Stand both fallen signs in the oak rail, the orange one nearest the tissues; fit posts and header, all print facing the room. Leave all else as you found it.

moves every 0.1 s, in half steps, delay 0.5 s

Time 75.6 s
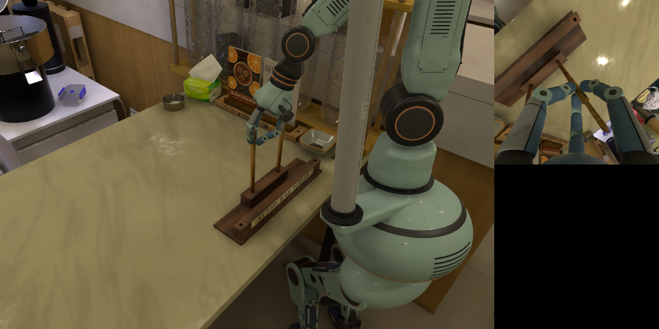C538 R508632446467593488409471529011t500490647i513507647m487507647e590511450

hold
R500498500
R500494500i478492486m518490487
R500488500
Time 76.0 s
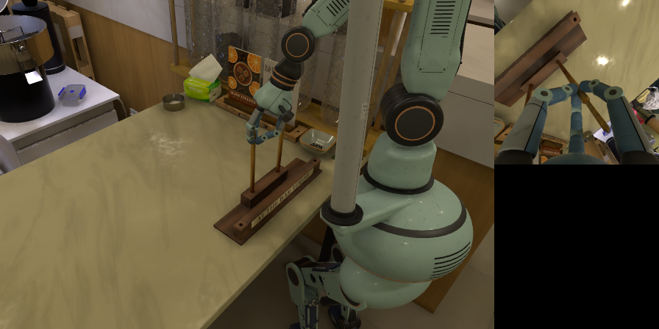C538 R508632446467594488409471529005t500494646i512507646m490506645e590511450

R500474500t500497504i498503502m499500503
R500476500i497502502
Ri495502501m502499501
Ri492500500m505497500
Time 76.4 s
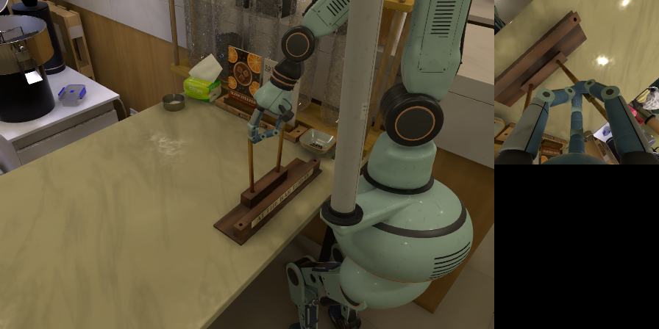C538 R508631446467593488409471529000t500499643i509501644m493504643e590511450

Rt500496500i496502499m503499499
R502500499t500484500i507508498m492505499
R504500499t500475501i514512498m485509499
Rt500481500i514511499
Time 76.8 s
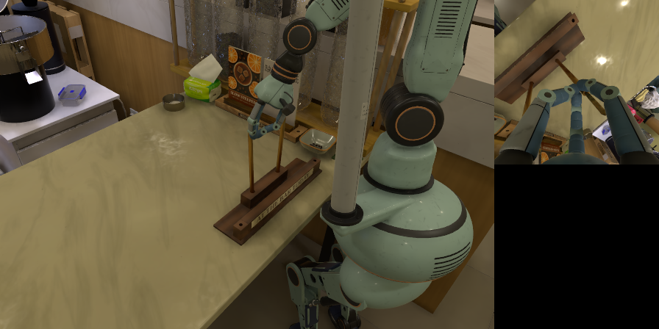C538 R508627446466593488409471529002t500497646i512502648m490506647e594511449

Rm491506500
Ri504503500
Ri501500500
hold
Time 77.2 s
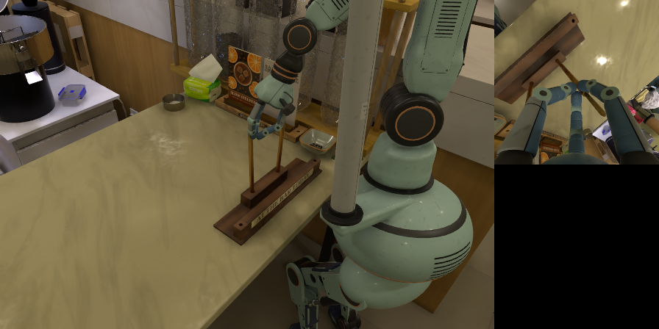C538 R508627445467593488409471529011t500487647i513506647m488507647e594511449

hold
hold
hold
hold
hold
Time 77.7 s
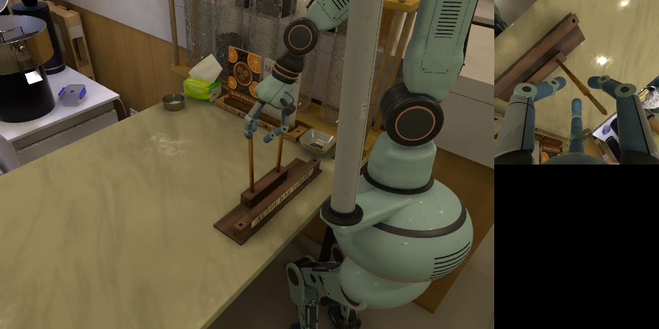C538 R508627446467593488409471529040t500472647i524514647m476514647e595511449

hold
R497502500
R493504500499500498500
R485506503498500494500
R481510504497500490500
R484514505497500492500
R490516503496500495500t500506500i495497500m505497500
R496512501t500512500i490494500m511494500
R498508501t500512500i489494500m511493500
Rt500512500i489494500m511493500
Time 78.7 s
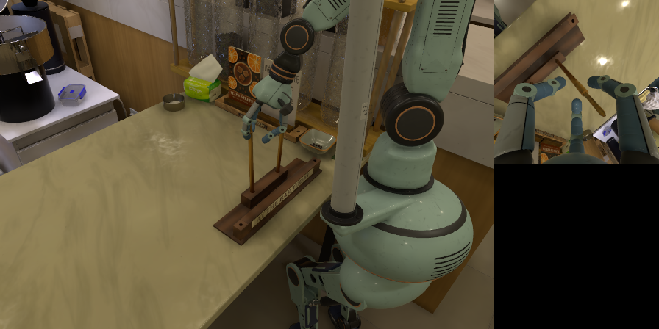C538 R507628446468594487408473529040t500472647i524514647m476514647e592511450

Rt500504499i495498498m505497498
Rt500507496i491495494m509495494
Rt500512492i485491489m515492489
Rt500508495i491494494m507496495
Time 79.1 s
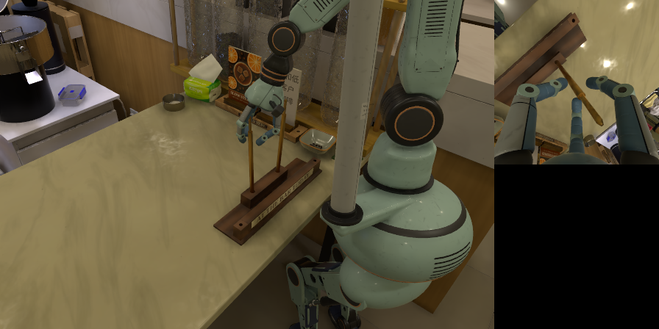C538 R504631446473595485407478530030t500478647i520512647m480512647e585512451

Rt500509495i490493494m508495495
R500498500t500510495i489492493m509495494
hold
Rm510494494
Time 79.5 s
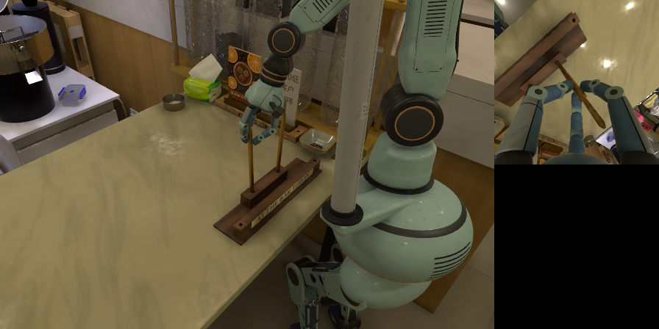C538 R504632446473595485407478530010t500486647i512507646m491505645e585512451

Rt500511494i488491492
Rm510494493
Rt500512494m511493493
Ri487490492
Ri487490491
Rt500513493m512493492
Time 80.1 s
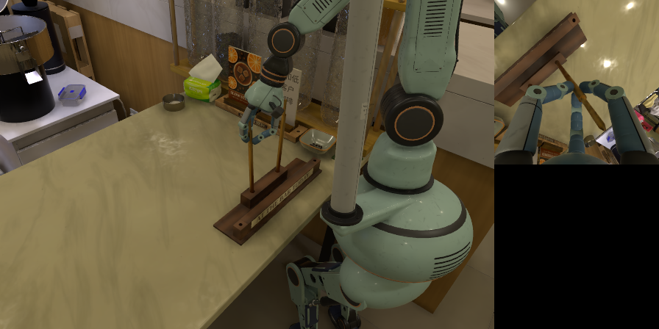C538 R504632446473595485407478530008t500487645i511507645m492505644e584512451

Ri486490490
Ri485489490m513492491
R502496499501500502500t500514493
R506492498502500503500t500514492i485489489
R514486495503500508500m514491490
R520480493503500510500t500515492i484488489
R516482495503500508500
R509488499501500504500
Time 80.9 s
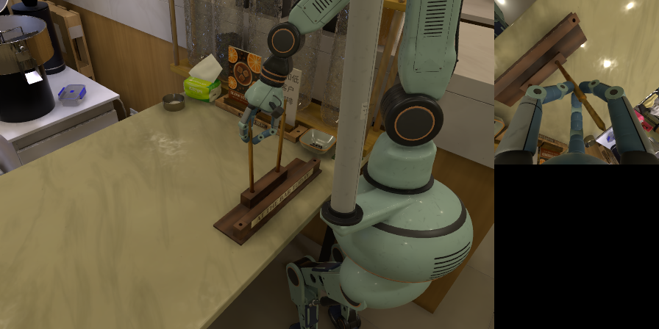C538 R504632446473595485407478530007t500487645i511507645m492505643e584512451

R503496498
hold
hold
hold
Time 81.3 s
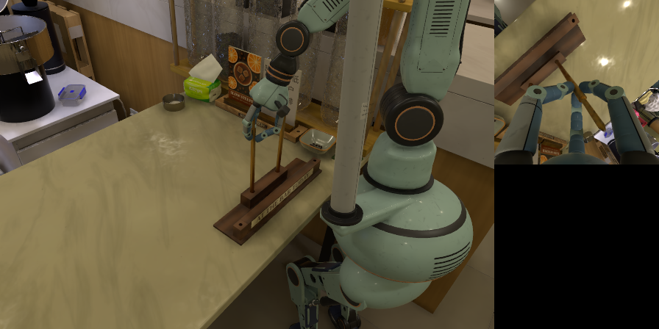C538 R507629446468594487408473529007t500487645i511506645m492505643e591511450

R500492500
R500482500
R500468500
R500458500
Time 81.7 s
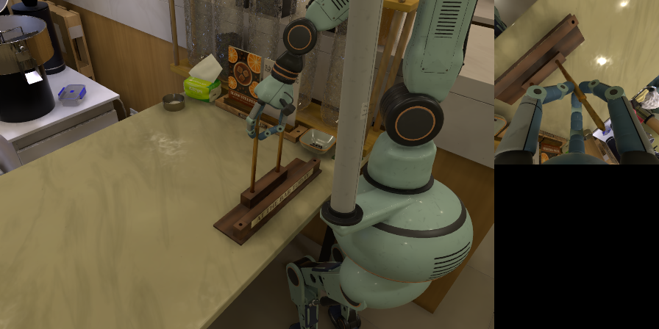C538 R508627445467593487409471529007t500487645i511506645m492505643e594511449

R500464500
R500478500
R500490500
R500496500
hold
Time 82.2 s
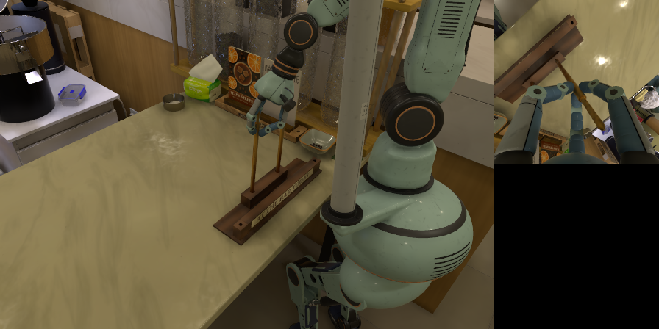C538 R508624445466593488409471529007t500487645i511506645m492505643e598511449

hold
R498500504
R495500514500504500500
R490500537500512500500
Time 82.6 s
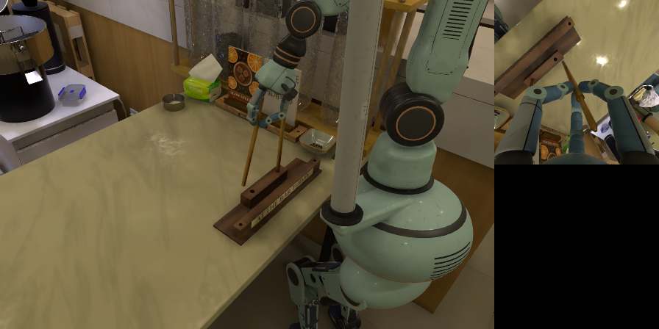C538 R508618445466593488409471529007t500487645i511505644m493504643e602511448

R485500561499518498500i485489489m513490490
R478500582499524498500
R473498596499528498500
R473498602499530498500
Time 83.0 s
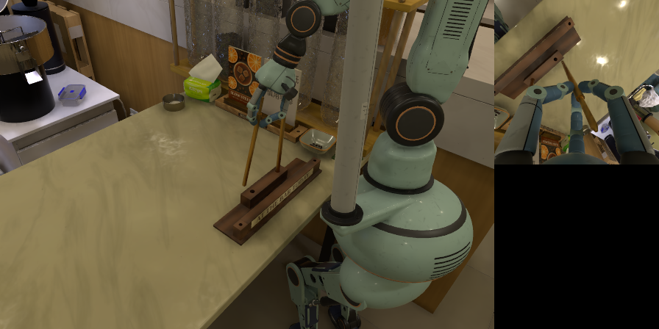C538 R508618445466593487409471529007t500487645i511505644m493504643e602511448

R474500603499532498500
R476500599499530498500
R477498594500528497500
R473498596500530497500i485490490
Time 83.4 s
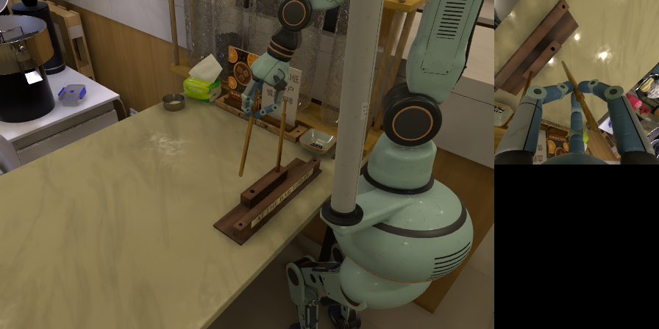C538 R504618458466594491413472541007t500487645i511505644m493504643e597511447

R471500600499532498500
R473500602500532500500
R473498602500532500500
R473498602499530498500
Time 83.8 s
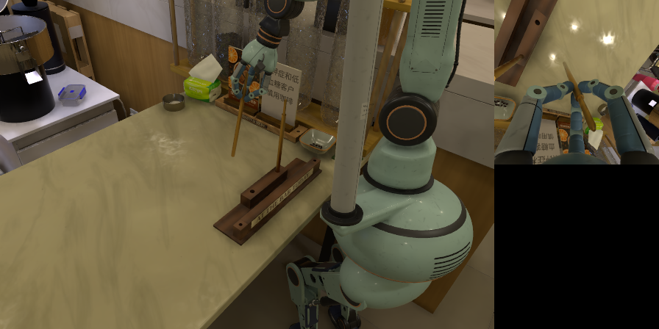C538 R498618479466594496424475559006t500487645i511505644m493504643e586512451

R471498603500530497500
R471500603500532497500
R471498600499532498500
R473498602500530500500
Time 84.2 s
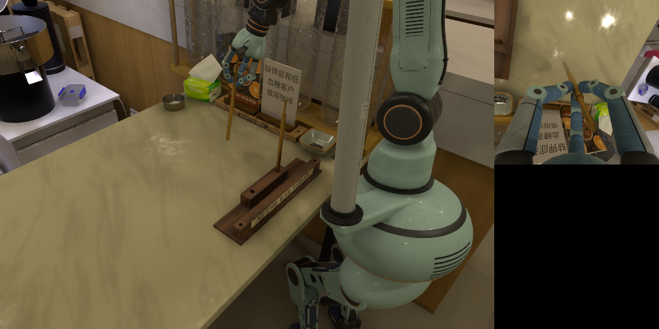C538 R492618501467594502439477576006t500487645i511505644m493504643e576514458

R473498602500530500500t500516491i486490491m512490491
R471500600499530498500
R473500602499532498500
R475500598500530500500
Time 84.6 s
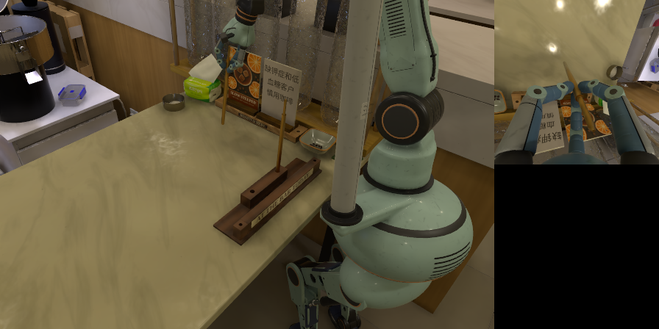C538 R486618523470595508457479588006t500487645i511505644m493504643e566520468

R479500594502528499500
R488502585500524500500
R498506578500518500500
R506508572500516500500
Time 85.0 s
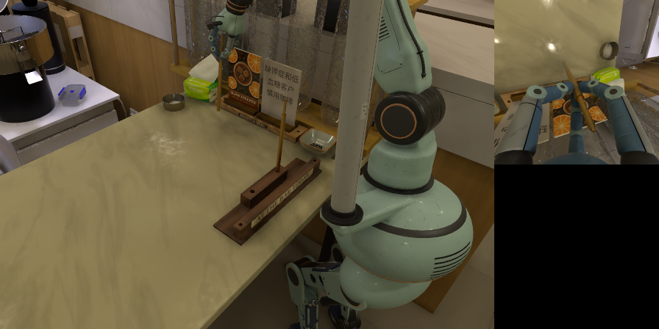C538 R480617545474596512478482596006t500487645i511505644m493503643e556530480

R508510566502514499500
R510516555502512499500
R508524541500508500500
R508526524
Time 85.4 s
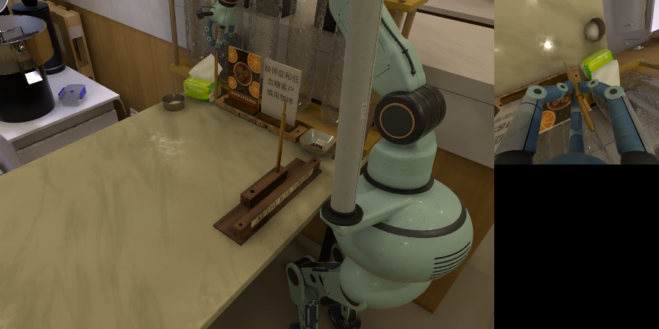C538 R476618565478596516498483599007t500487645i511505644m492503643e547543492

R507524512
R504514505503500500500
R501506502
hold
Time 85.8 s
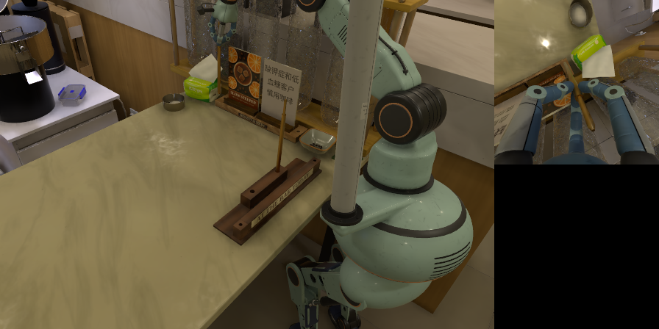C538 R477620580481597518508483598007t500487645i511505644m493503643e544556501

hold
R500500500
R500500500497500500500
R501502502496500498500
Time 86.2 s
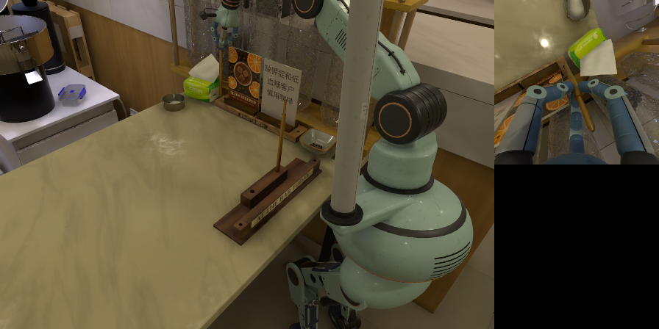C538 R479625583481596518510483598007t500487645i511505644m493503643e544560503

R502502503495500496500
R502502503496500498500
R501500502497500500500
Rt500517490i486491492m511489491
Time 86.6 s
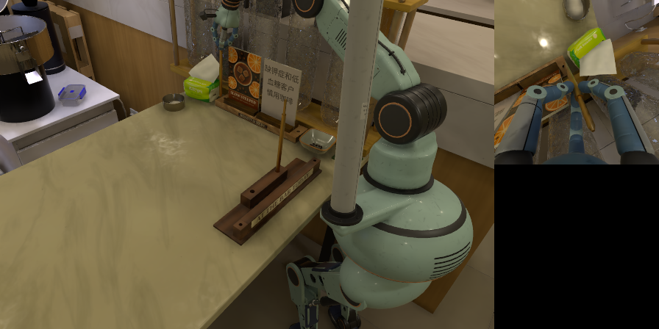C538 R479625584481596519510483598007t500487645i511505644m493503643e544560503

hold
hold
R501500502
R504500505
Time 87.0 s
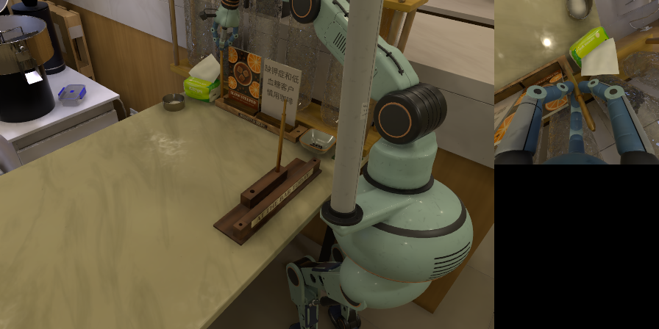C538 R479626584483597516509486599007t500487645i511505644m493503643e543564505

R506502505
R509502506
R509502506
R509502506
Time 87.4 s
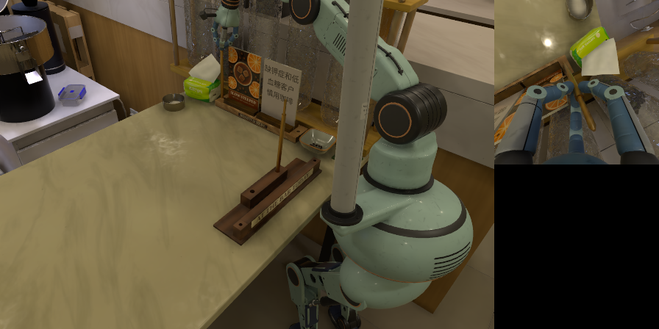C538 R479626584483597515509486599007t500487645i511505645m492503643e543564505

R508502504
R508502504
R505502504
hold
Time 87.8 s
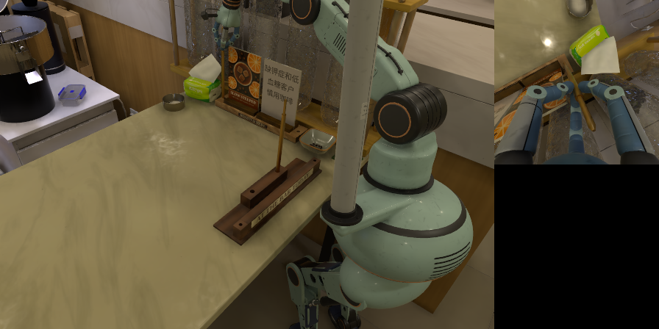C538 R480626585483597515509486599007t500487645i511505645m492503643e543565506

R500502500
R500506500
R500510500
R500512500
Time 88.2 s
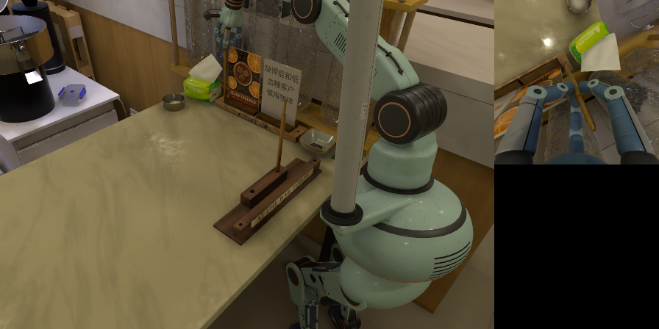C538 R482627586483597515509486599007t500487645i511505645m492503643e544564506

R498512501497500500500
R500500500500500500500i487490491m511490491
R502500499
R502502499500500500500
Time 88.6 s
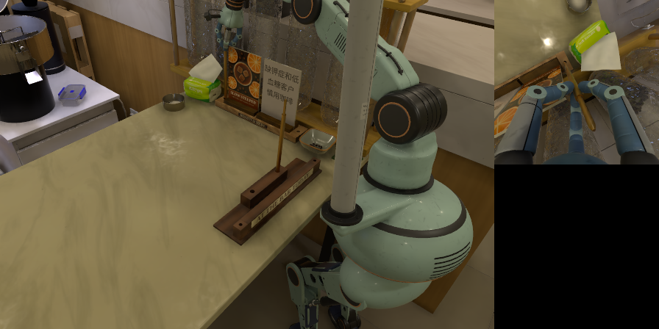C538 R482628586483597515509486599007t500487645i511505645m492503643e544565506

R500500500
hold
hold
R500496497499500498500
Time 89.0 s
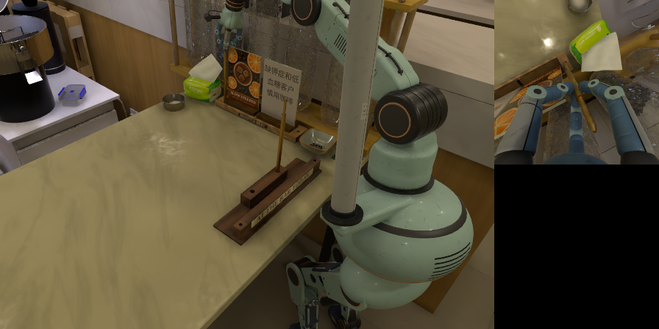C538 R482628586482597515509486599006t500487645i511506645m493503642e544565506

R499492496i487489491m511491492
R494490492
R488490487
R487492485
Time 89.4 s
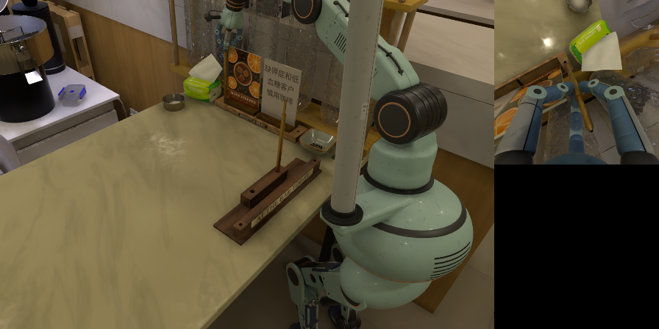C538 R482628586482597515509486599006t500487645i511505645m493503642e544564506

R490494490
R495498496
hold
R500500500
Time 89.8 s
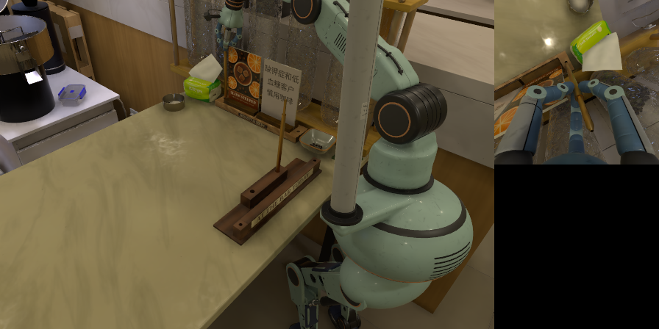C538 R482627585483597515509487599006t500487645i511505645m493503642e544564506

hold
hold
R501500502
R502502503
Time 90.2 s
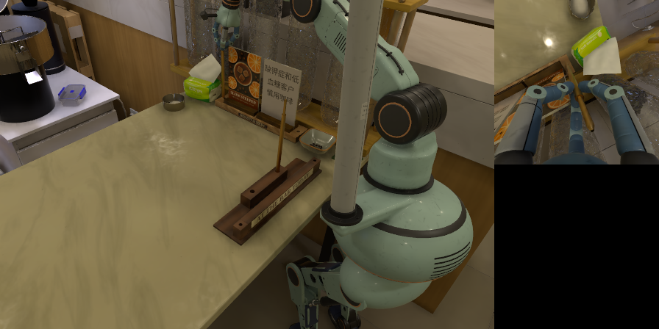C538 R480626583483597515509487599006t500487645i511505645m493503642e543563505

R506504505
R508504507
R508504507
R505504506
R502502503
hold
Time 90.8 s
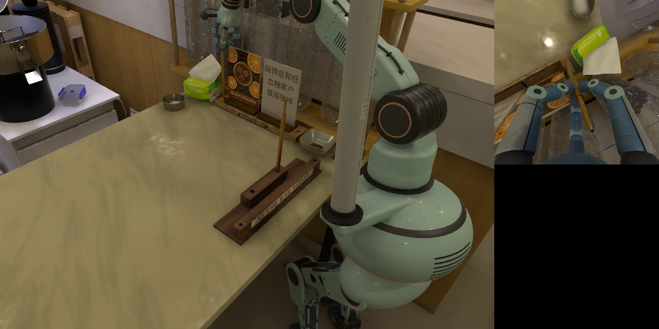C538 R480626583483597515509487599006t500487645i511505645m493503642e543564505

R500502500
R500506500
R500510500t501517490i486490490m510491493
R500510500
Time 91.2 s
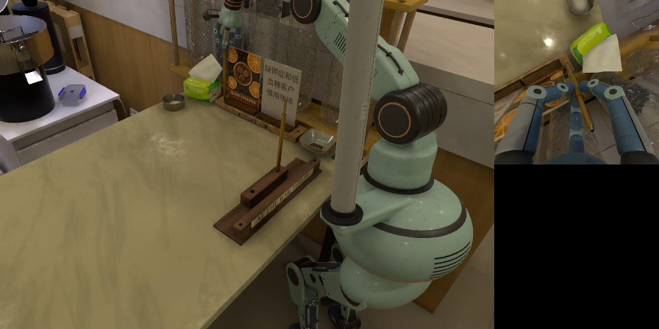C538 R481627585483597515509487599006t500487645i511505645m493503642e544564506

R502508503498500501500
R502508506497500502500
R503508508497500502500
R502508506496500501500
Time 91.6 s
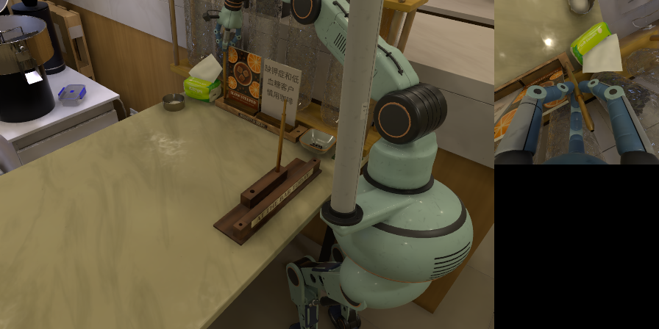C538 R481628585483597515509487599006t500487645i511505645m493503642e544565506

R501508504
R500508503
R501510502
R502510499
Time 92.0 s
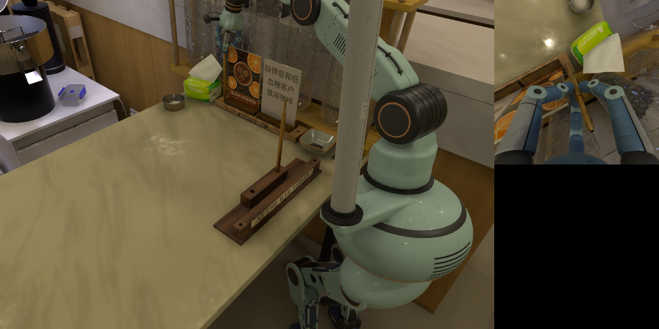C538 R482630586482598513509488599006t500487645i511505645m492503643e544566507

R500508500
R500506500
hold
hold
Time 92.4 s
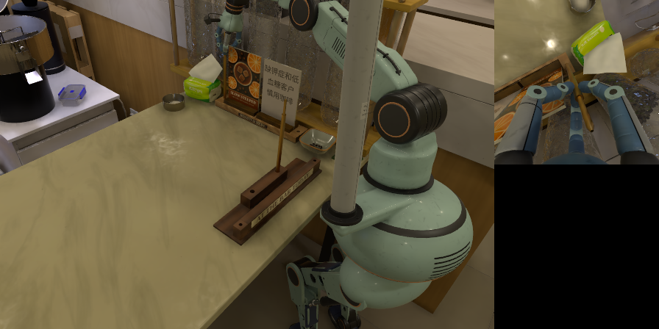C538 R482632587482598511509490599006t500487645i511505645m492503643e543570508

hold
R500500500
hold
hold
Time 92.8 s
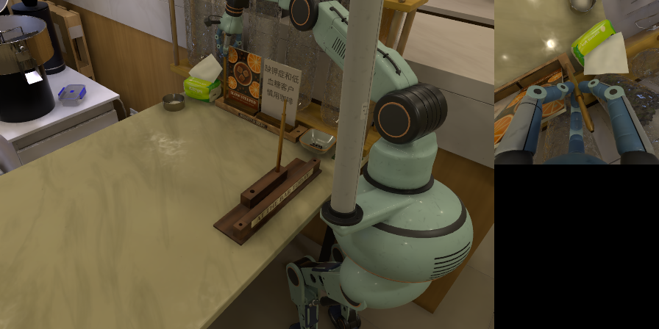C538 R482633587482598512509490599006t500487645i511505644m493503643e543570508

hold
Rt501511494i491493495m506495496
Rt500502499i498499499m501499499
Rt500498500i501501500m499501500
Rt500496500i503502500m497502500
Rt500492500i507504500m492505501
Rt500489501i510506501m487507503
Rt500492501i508505501m489506503
Rm493504502
Ri502502501
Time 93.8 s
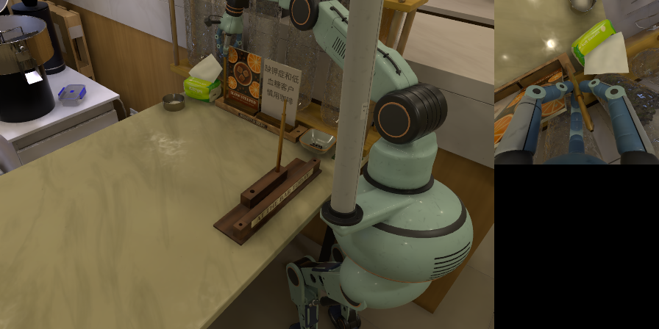C538 R482633587482598512510490599010t500485645i512506645m491504643e543569508

Rm498502501
hold
hold
hold
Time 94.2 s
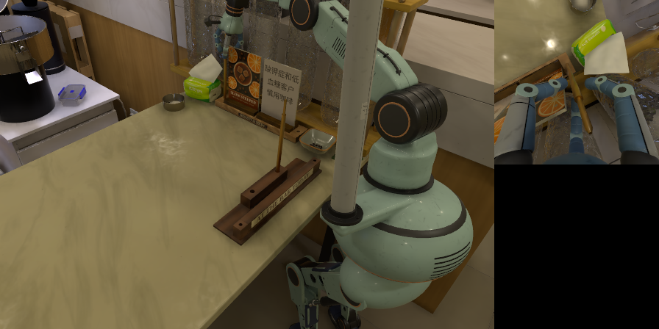C538 R482633587482598512509490599032t500475646i521512646m480511645e543569508

hold
hold
Rt500497500i502501500m497502500
R500496500502500499500
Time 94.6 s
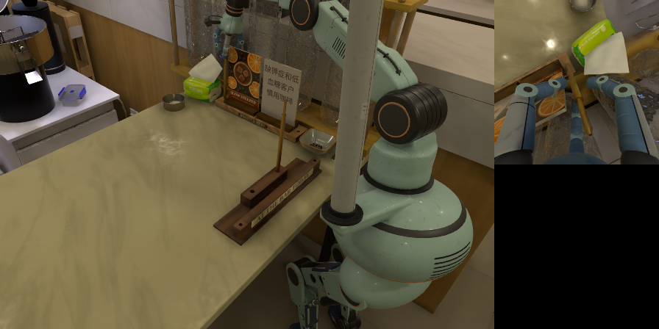C538 R482633587482598512510490599036t500474646i523513647m478513646e543569508

R497478500505500496500i502501500m498501500
R498460497508500494500
R497446492510500490500
R497440485510500490500
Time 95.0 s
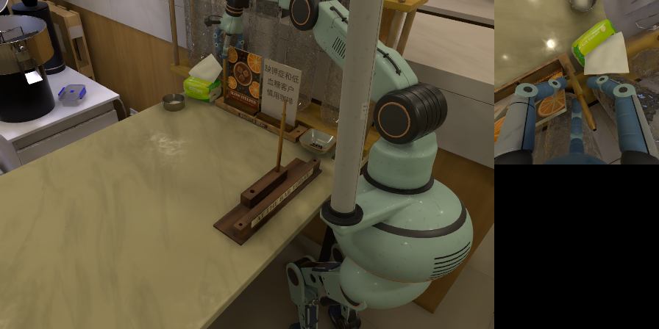C538 R482633587482598512510490599036t500474646i523513647m477513647e543569508

R496444471508500494500
R498450457505498496500t500498500i502501500m499501500
R500458446502496496500
R502468442501490494500
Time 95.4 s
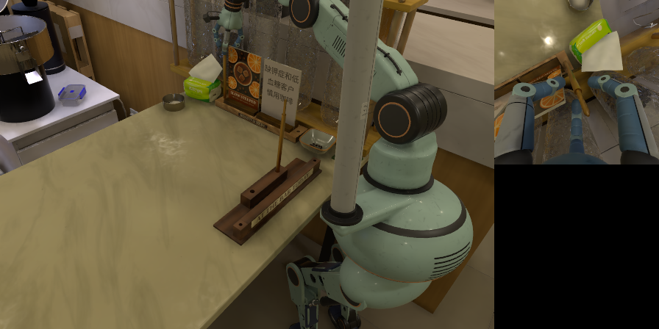C538 R482627587485598516509485599041t500472646i525514647m475514647e543567507

R508480443502480493500
R514488445504472492500
R516492444505466489500
R517494445503464488500
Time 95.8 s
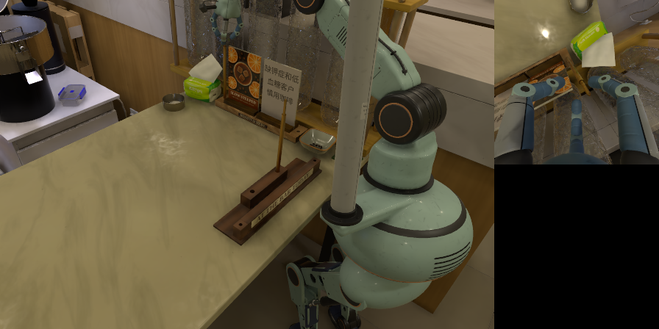C538 R481616579489597521507480598043t500471646i526515647m475515647e543557500

R516494447503464488500
R516494447503464488500
R518494447503464488500
R517494445503464488500
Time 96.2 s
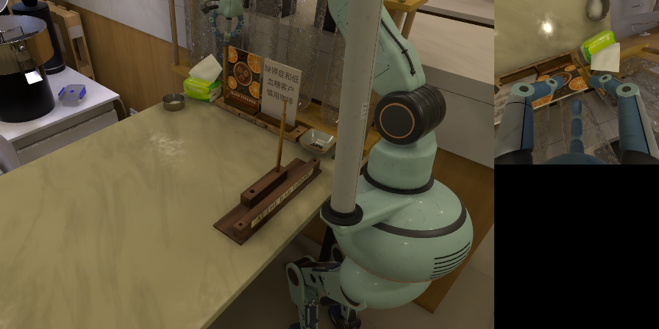C538 R484612567491597522490477597045t500470646i527515647m474515647e548542491

R517494448503464488500
R517496445503464488500
R517496445503464488500
R517494445503466488500
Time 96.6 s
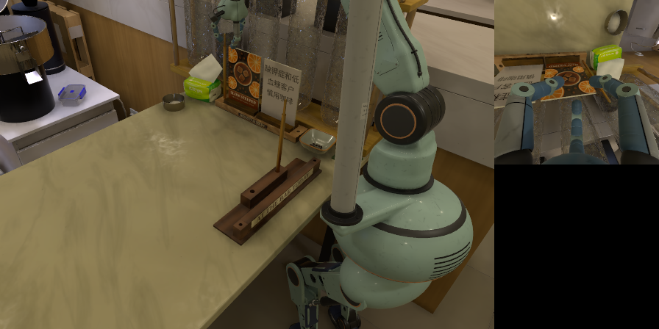C538 R487610555493597523462476589045t500470646i527515647m474515647e553533482

R517494448502464486500
R517494448502464486500
R517496445502464486500
R517496445502464486500
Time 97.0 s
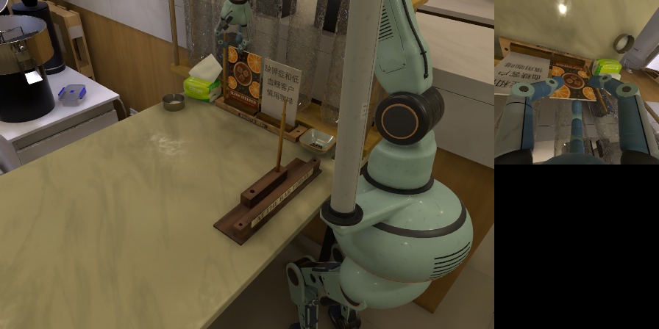C538 R491609544495597525437477574045t500470646i527515647m474515647e558526474

R517494445502464486500
R517494445501464487500
R518496447501466487500
R517494445502466486500
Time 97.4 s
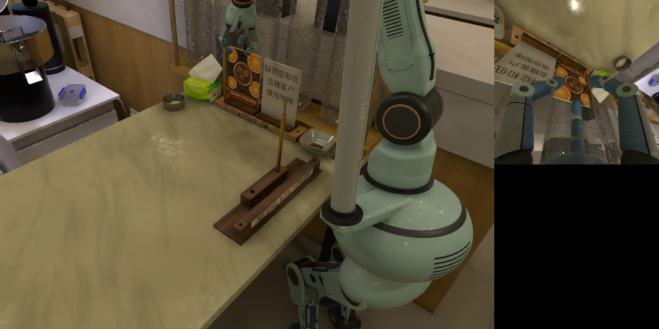C538 R495608532497596527417483554045t500470646i527515647m474515647e564521467

R516494447501466484500
R516496447499464486500
R517496448501464487500
R518494447501464487500
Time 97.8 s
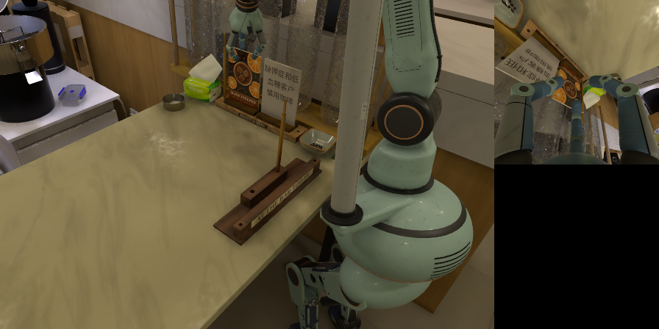C538 R499607520499596528405490528045t500470646i527515647m474515647e570517461

R517494445501464484500
R517496445501466484500
R517496445499466486500
R517494445498464484500
